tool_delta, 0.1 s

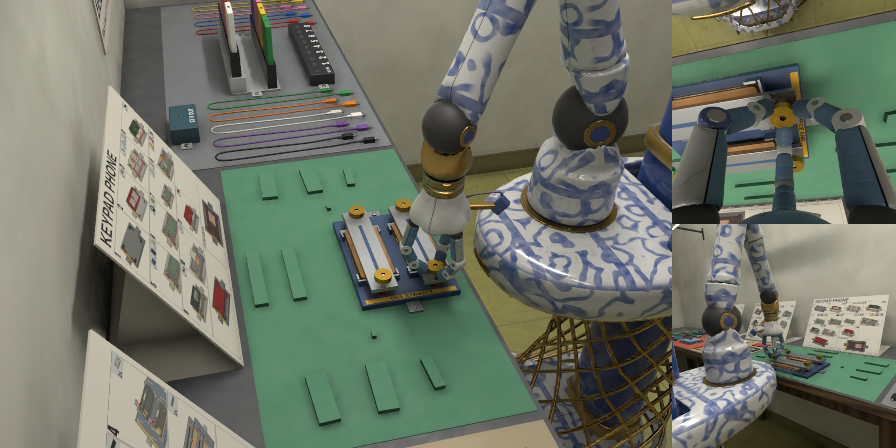R 152 716 807, 1 100 0, -46 0 -89, 21, tips 0 -19 146, 15 9 146, -16 10 145. Base. Camera 768, -1 62 79, 100 1 0

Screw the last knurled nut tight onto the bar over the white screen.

R500500500500500557485t500515493i482489489m515488490 B500500500
